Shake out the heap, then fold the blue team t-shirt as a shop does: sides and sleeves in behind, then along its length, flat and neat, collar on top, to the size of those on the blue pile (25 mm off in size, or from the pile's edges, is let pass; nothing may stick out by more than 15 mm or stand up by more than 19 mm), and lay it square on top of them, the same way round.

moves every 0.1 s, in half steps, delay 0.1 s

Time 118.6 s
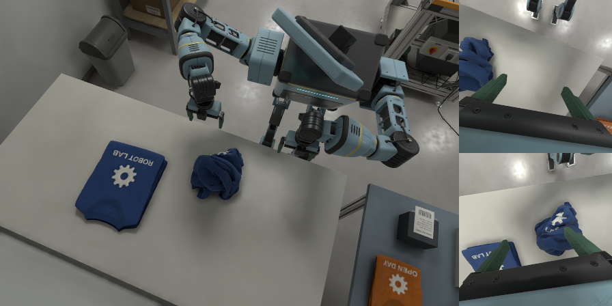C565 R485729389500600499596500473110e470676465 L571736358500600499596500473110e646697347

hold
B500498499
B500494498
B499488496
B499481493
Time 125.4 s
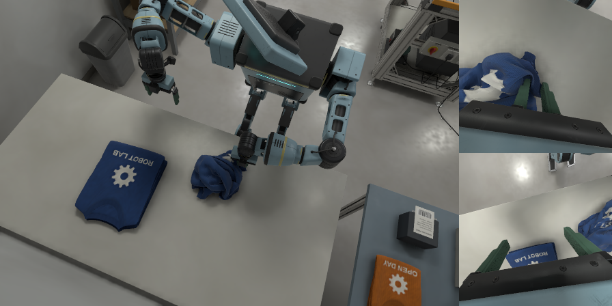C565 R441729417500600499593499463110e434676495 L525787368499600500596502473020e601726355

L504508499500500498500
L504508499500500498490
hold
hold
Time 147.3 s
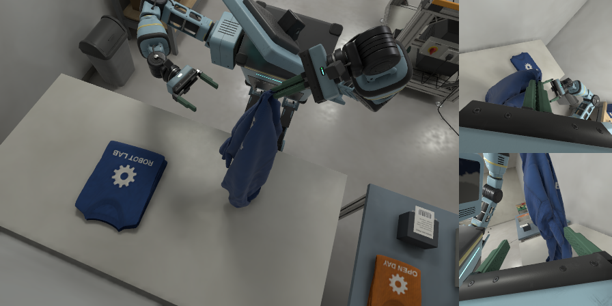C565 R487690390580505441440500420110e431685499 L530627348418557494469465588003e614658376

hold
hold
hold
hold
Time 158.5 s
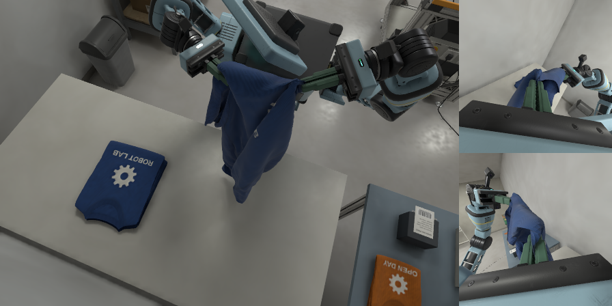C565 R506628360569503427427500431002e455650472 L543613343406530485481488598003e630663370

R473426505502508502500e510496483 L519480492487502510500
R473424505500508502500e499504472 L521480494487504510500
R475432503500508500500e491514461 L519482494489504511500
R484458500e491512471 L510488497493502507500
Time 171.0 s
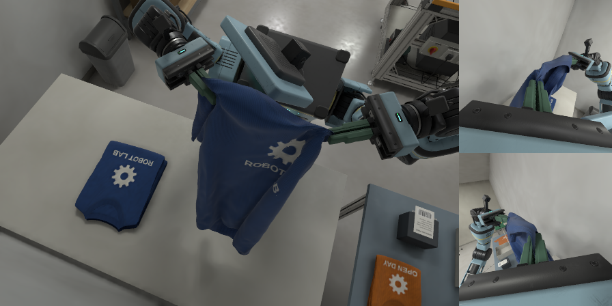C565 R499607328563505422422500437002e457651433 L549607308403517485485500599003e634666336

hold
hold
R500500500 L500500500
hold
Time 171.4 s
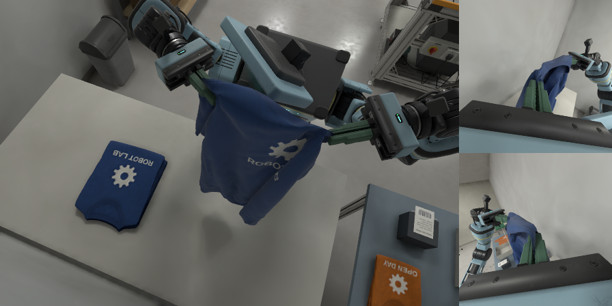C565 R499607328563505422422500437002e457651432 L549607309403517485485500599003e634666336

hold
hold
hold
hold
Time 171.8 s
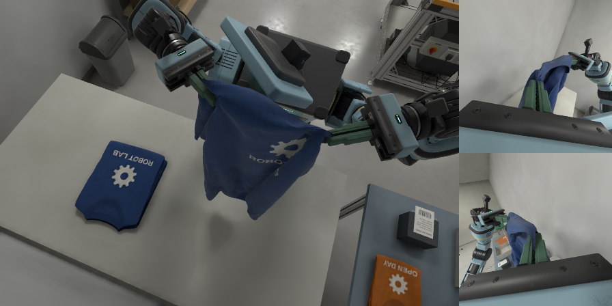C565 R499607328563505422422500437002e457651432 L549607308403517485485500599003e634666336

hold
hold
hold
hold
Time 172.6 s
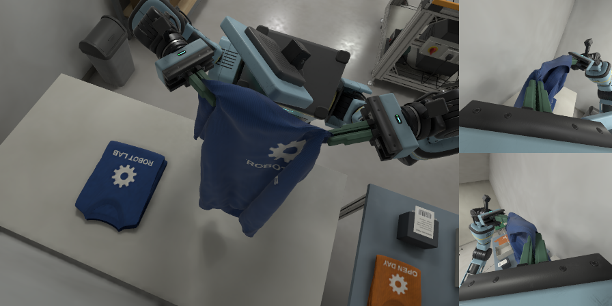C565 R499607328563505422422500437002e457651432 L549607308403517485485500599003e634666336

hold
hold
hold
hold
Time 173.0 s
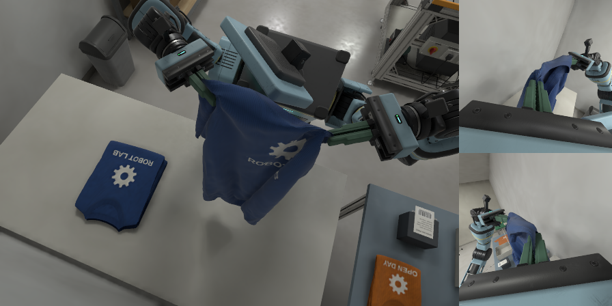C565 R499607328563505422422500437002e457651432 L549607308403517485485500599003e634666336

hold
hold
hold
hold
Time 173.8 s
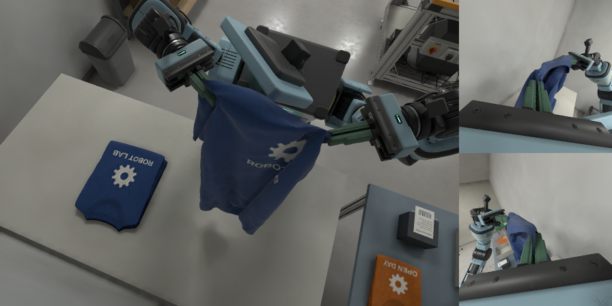C565 R499607328563505422422500437002e457651432 L549607308403517485485500599003e634666336

hold
hold
hold
hold
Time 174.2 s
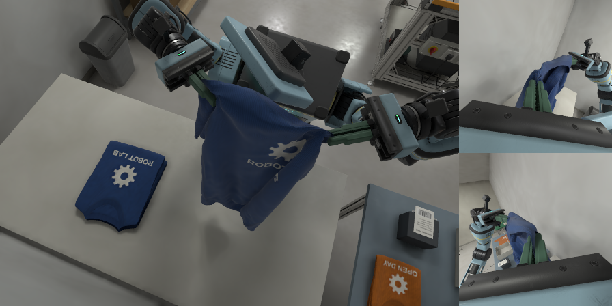C565 R499607328563505422422500437002e457651432 L549607308403517485485500599003e634666336

hold
hold
hold
hold
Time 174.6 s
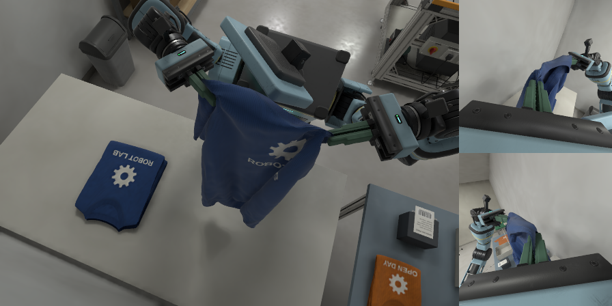C565 R499607328563505422422500437002e457651432 L549607308403517485485500599003e634666336

hold
hold
hold
hold
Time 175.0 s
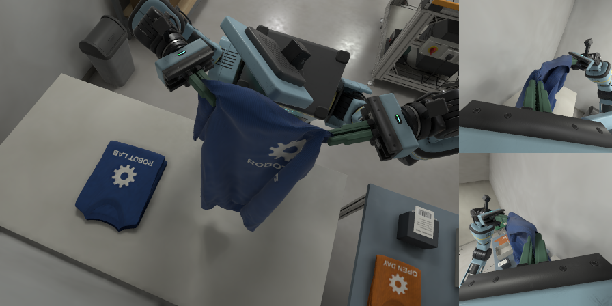C565 R499607328563505422422500437002e457651432 L549607308403517485485500599003e634666336

hold
R505518495500500500500 L507518493
R512538487502498502500 L512536487500500498500
R514548482 L514546482500500496500
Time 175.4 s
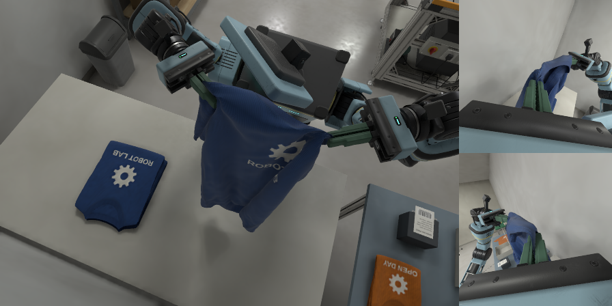C565 R499610327563505423422500437002e456651432 L550610308403517485485500599003e635667335

R514546484502498502500 L516546484500500496500
R514544488504496502500 L514546486500500496500
R515546492 L513544492
R517548510504496502500 L515546510500502496500
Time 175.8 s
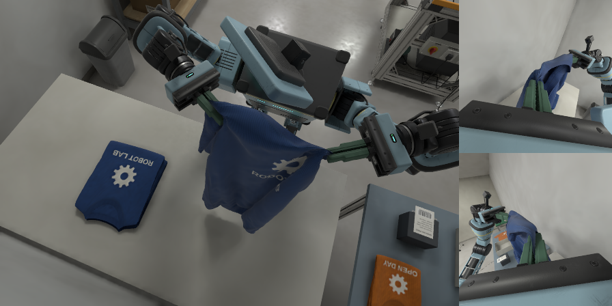C565 R503620324565508424424500435002e454653431 L553620304403520485485500599003e641674332

R516550532503496504500 L518550532501502492500
R515550544503496504500 L519550545501502492500
R516550546504496502500 L516550546501504492500
R517550544506494503500 L517552542501504492500
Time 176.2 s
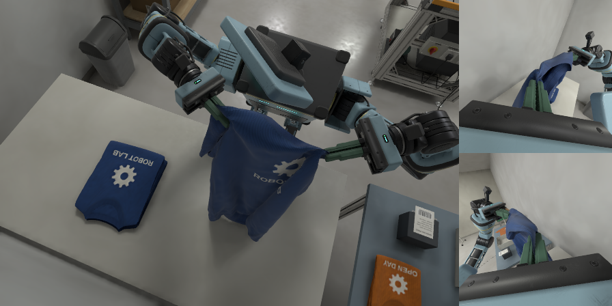C565 R506631330566511426426499433002e449656437 L556630311404525486486500599003e649680331

R517552542505494505500 L517554542501504492500
R517552542505494505500 L519552545501504492500
R517552544503496504500 L519550545501504492500
R517550544503496504500 L517550542501504492500
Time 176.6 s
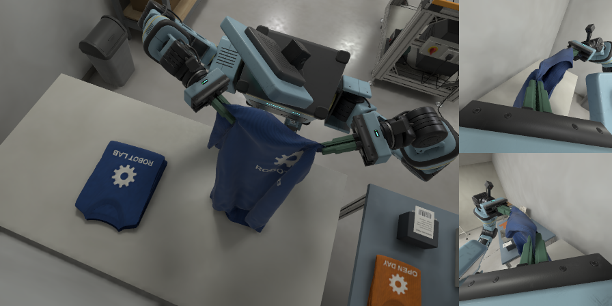C565 R510642339569516429428500430002e445659445 L560642320405530489488500599003e657686332

R517552544505494505500 L517550542501504492500
R517552542505494505500 L517552542501504492500e540516517
R515550542504496502500 L517550542501502492500e536514517
R517550544504496502500 L519550545501502492500e531518514
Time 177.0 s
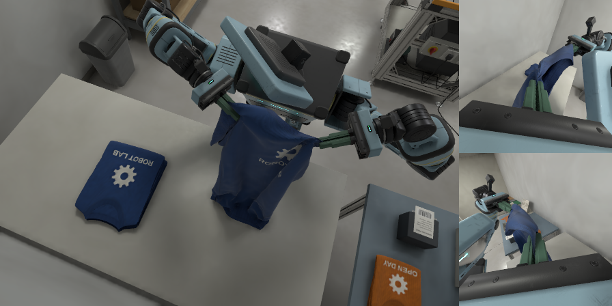C565 R514653349571520432431499428002e442663452 L563653329407536491491500600003e665690334

R517552544505494505500 L517552544501504492500e531520514
R517552544505494505500 L517552542501504492500
R515550542505496505500 L517550540501504492500
R512544530505496505500 L512544530501502492500
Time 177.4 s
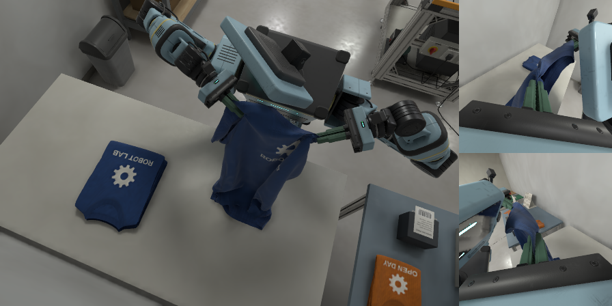C565 R517665358572524435433500426002e439667458 L567664339409541493492500600003e672694337

R508538517503498504500 L508538517501502492500
R503534510503500504500 L505536511501502492500
R503532510505500505500 L505532509501500494500
R503520506 L503518506500500496500
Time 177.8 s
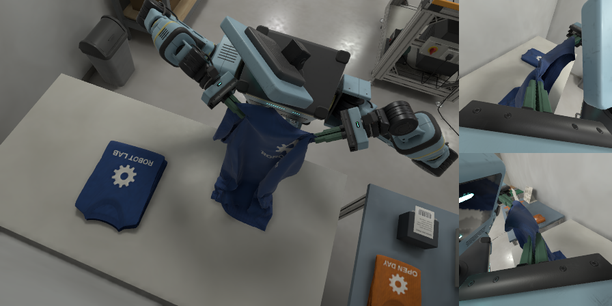C565 R518673362572529437434500425002e439669461 L569673343411546494494500600003e676697339

L502506502
hold
hold
hold
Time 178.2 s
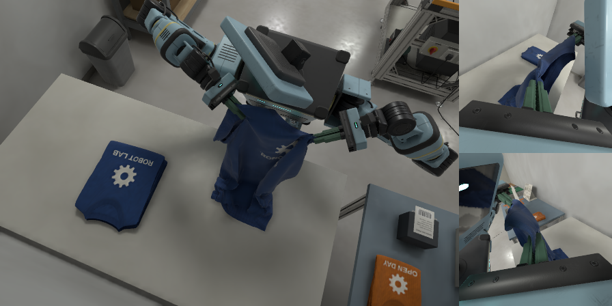C565 R519675362572530437434500425002e439669462 L569674343412547494493500600003e676698340

hold
hold
hold
hold
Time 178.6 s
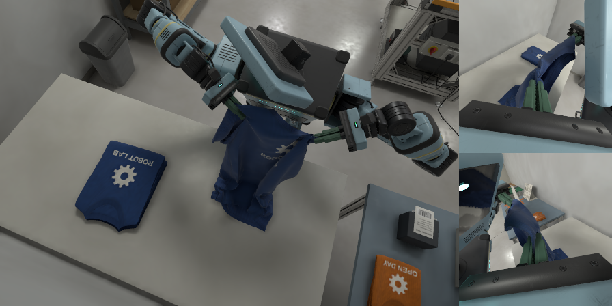C565 R519674362572530437434500425002e439669462 L569674343412547494493500600003e676698340

hold
hold
hold
hold
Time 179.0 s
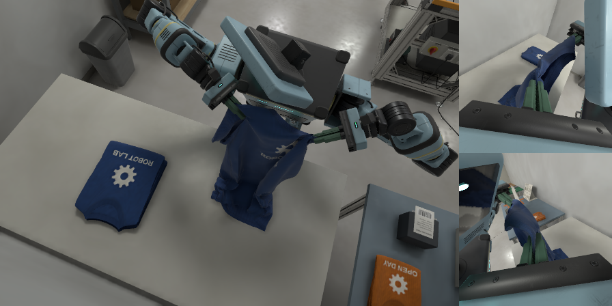C565 R519674362572530437434500425002e439669462 L569674343412547494493500600003e676698340

hold
hold
hold
hold
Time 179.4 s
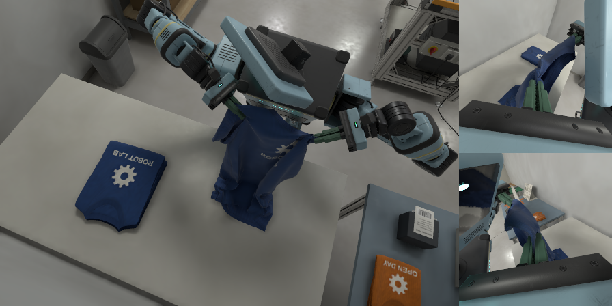C565 R519674362572530437434500425002e439669462 L569674343412547494494500600003e676698340

hold
hold
hold
hold
hold
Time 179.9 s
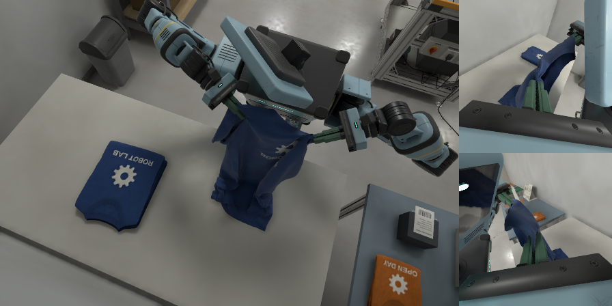C565 R519674362572530437434500425002e439669462 L569674343412547494494500600003e676698340

B497500500
B486500500
B471500500
R503496512500500502500 B458500500
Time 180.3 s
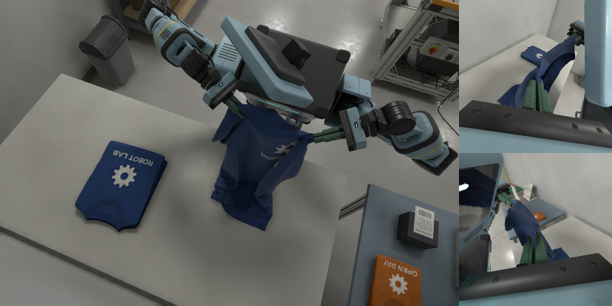C565 R520675364572531437434501425002e440669464 L570675345412547495494499600003e677698342

B452500501
B455500501
B467500500
B484500500
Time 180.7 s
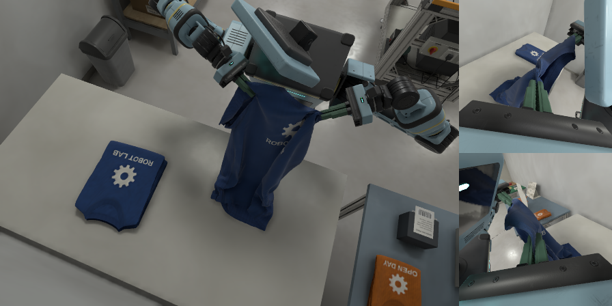C565 R528674385571531437434500425002e447669481 L578674366412547494493500600003e684698359

hold
R497502490
hold
hold
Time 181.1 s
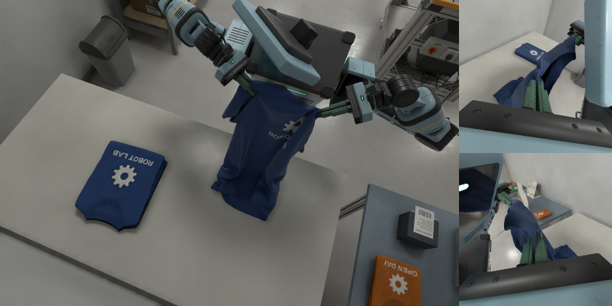C565 R528675385571531437434500425002e448669485 L578675366412547494493500600003e686698363

hold
hold
hold
hold
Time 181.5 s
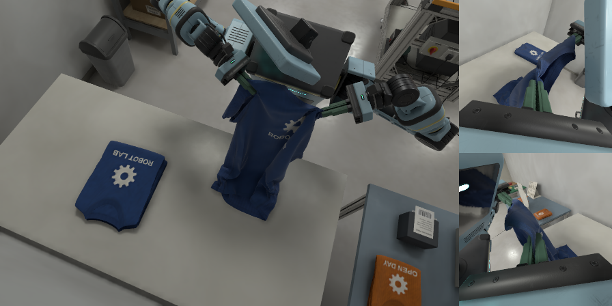C565 R528674386571531437434500425002e448669485 L578674366412547494493500600003e686698363

hold
hold
R500500500
hold
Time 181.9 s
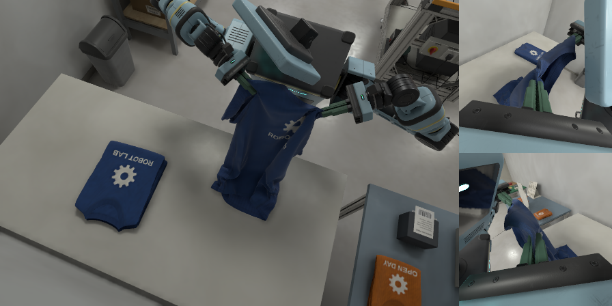C565 R528674386571531437434500425002e448669485 L578674366412547494493500600003e686698363

hold
hold
hold
hold
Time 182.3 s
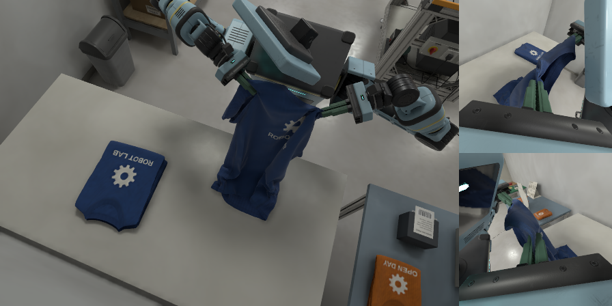C565 R528674386571531437434500425002e448669485 L578674366412547494493500600003e686698363

hold
hold
hold
hold
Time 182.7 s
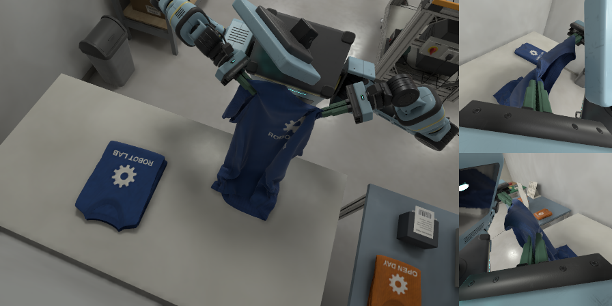C565 R528674386571531437434500425002e448669485 L578674366412547494493500600003e686698363

hold
hold
L483538508
L468572514500500500516
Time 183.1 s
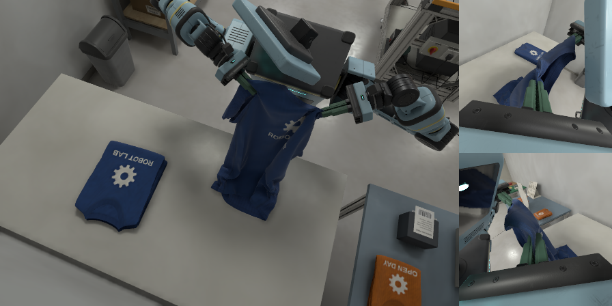C565 R528674386571531437434500425002e448669485 L578675366412547494493500600003e686698363

L474554511
L492518503
hold
L502500500500500500520
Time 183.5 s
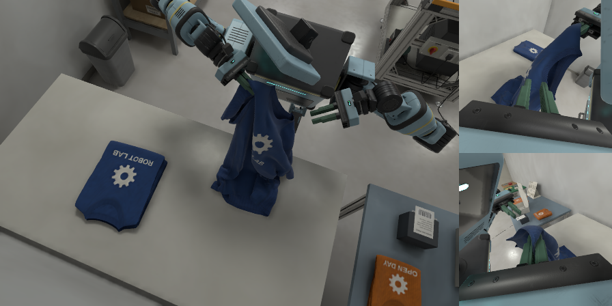C565 R528674386571531437434500425002e448669485 L574684368412547494493500600019e686701363

hold
hold
hold
L502498498500500500505
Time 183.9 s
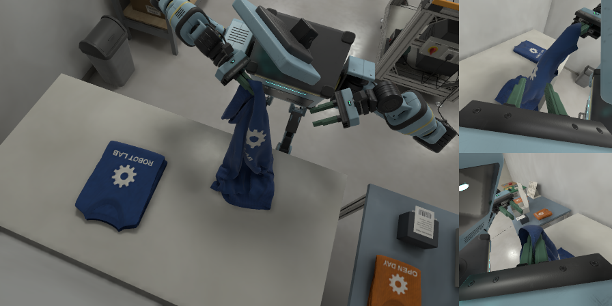C565 R528674386571531437434500425002e448669485 L574684368412547494493500600039e686701363

L518490482
L537482464500500500506
L546476457
L543478461
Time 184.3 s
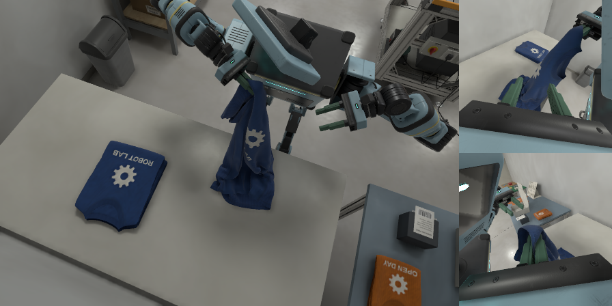C565 R528674386571531437434500425002e448669485 L579682363412547494493500600050e688702364

L525486475
hold
hold
hold
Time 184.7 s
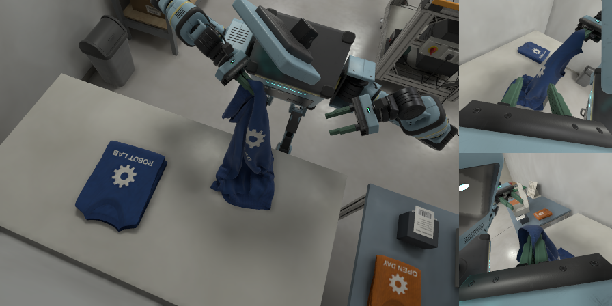C565 R528674386571531437434500425002e448669485 L583679359412547494493500600050e691704366

hold
hold
L487516492493508493500
L472530484484516486500
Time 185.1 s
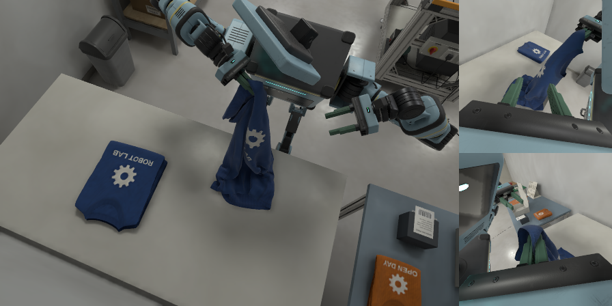C565 R528674386571531437434500425002e448669485 L583680359412547494494500600050e691703366

L466538480482520486500e465496472
L466536478482520486500e467496474
L468536480480520485500
L468536482480520483500
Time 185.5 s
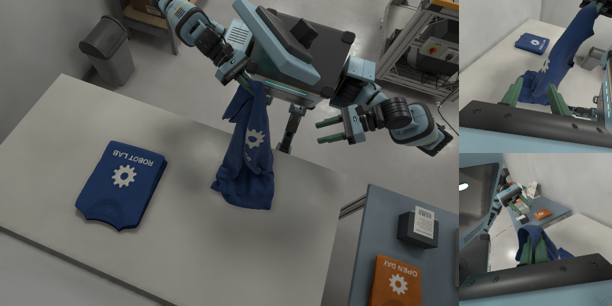C565 R528675386571531437434500425002e448669485 L576687354418557500509514599050e684703360

L468536480482520484500
L468536478482520484500
L468536478480520485500
L468536480480520485500
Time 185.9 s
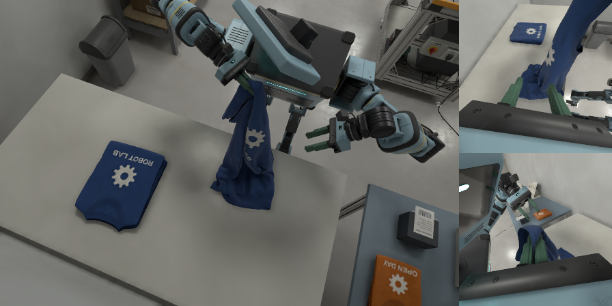C565 R528674386571531437434500425002e448669485 L569695350425566503527526593050e674703354

L470534480482518486500
L470534478482518484500
L468534478482520484500
L468534478480520485500
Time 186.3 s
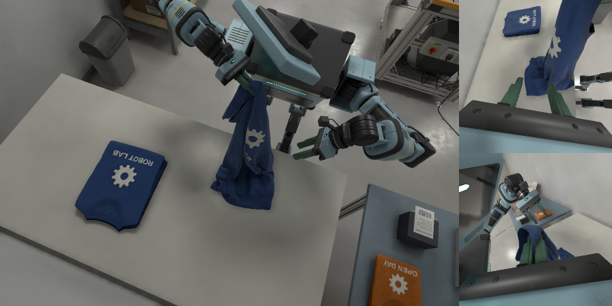C565 R528674386571531437434500425002e448669485 L562703345434575503543534583050e665703349

L470536478480520485500
L470536478482520486500
L468534478482518486500
L469534476480518483500
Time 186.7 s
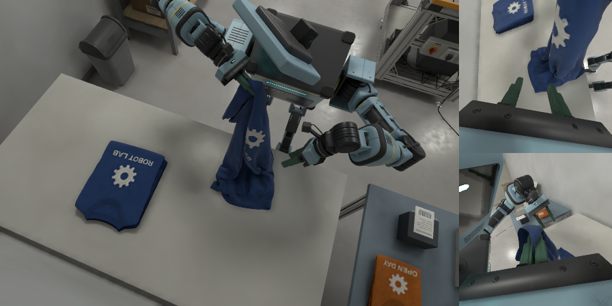C565 R528674386571531437434500425002e448669485 L556710340443582502559539570050e655703346

L469534476480520483500
L468534478482520486500e460488495
L470534478482518486500e458492495
L468534478482518486500e454500494
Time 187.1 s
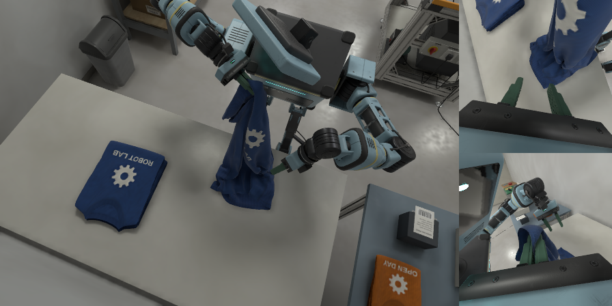C565 R528674386571531437434500425002e448669485 L549718335453588497573541555050e645701344

L455548488487522488500e448510496
L446560499491522489500
L441566507495522491500
L439562507495522491500
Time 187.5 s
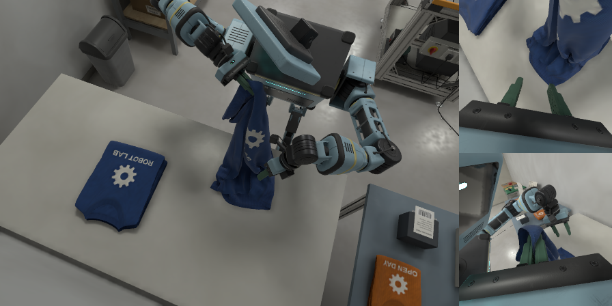C565 R528675386571531437434500425002e448669485 L539729333462592496584537539050e634703343

L439566507495522491500
L439566507495522491500
L441564507495522491500
L441564505495522491500
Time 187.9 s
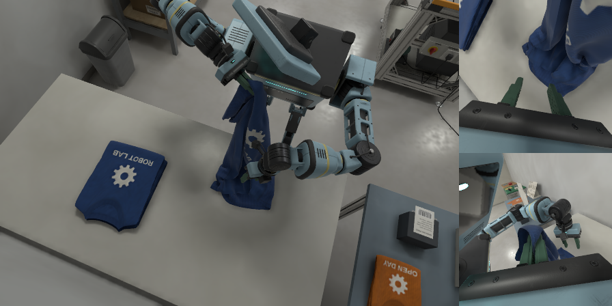C565 R528674386571531437434500425002e448668485 L526743335468595499592532522050e620708343

L441564505495522491500
L445560505497520492500
L465538504497512496500
hold
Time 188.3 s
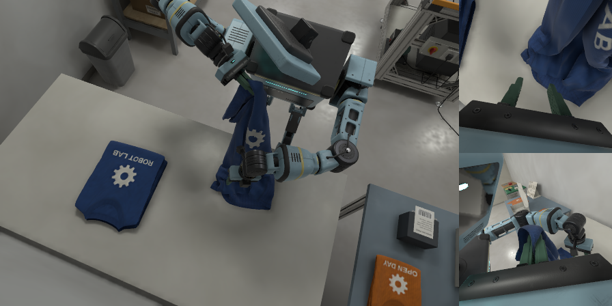C565 R528674386571531437434500425002e448668485 L513756336474597501596526507050e604713347

L500500500500500500500
hold
hold
hold
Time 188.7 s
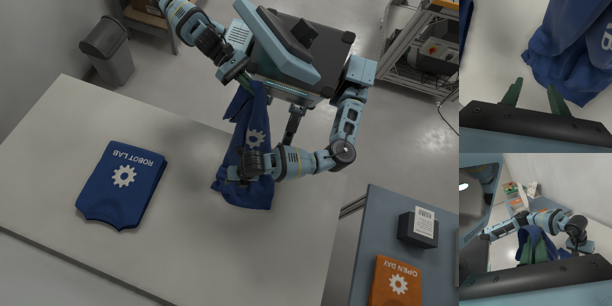C565 R528674386571531437434500425002e448669485 L513757336474597501596526507050e602714348

hold
hold
hold
hold
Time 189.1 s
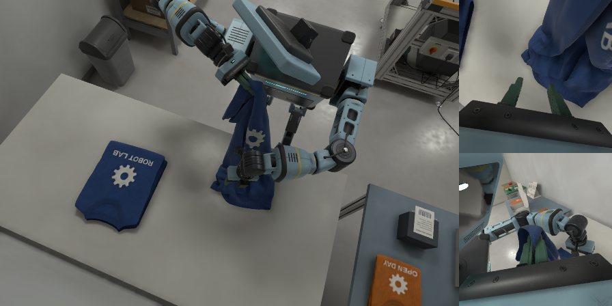C565 R528674386571531437434500425002e448669485 L513757336474597501596526507050e603714348

hold
hold
hold
hold
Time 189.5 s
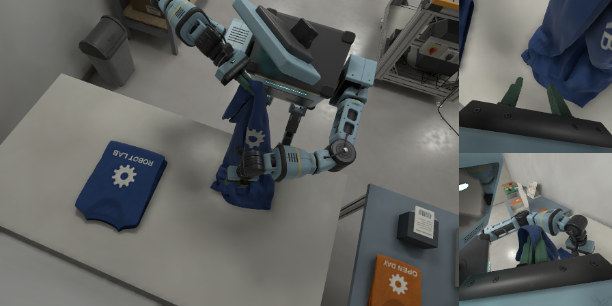C565 R528674386571531437434500425002e448669485 L513757336474597501596526507050e603714348

hold
hold
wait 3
L492520501499508494500
L483542504498514486503
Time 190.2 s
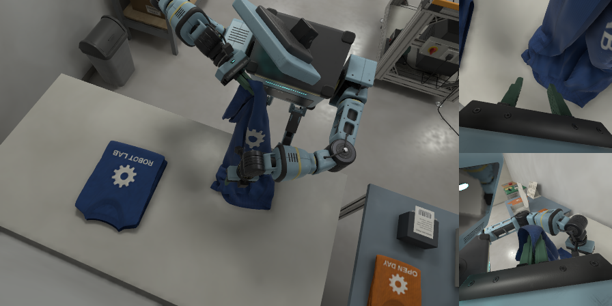C565 R528674386571531437434500425002e448669485 L513757336474597501596526506050e603714348

L477552505496518481500
L478548501496518483500
L480550502496516483500
L480550502496516483504
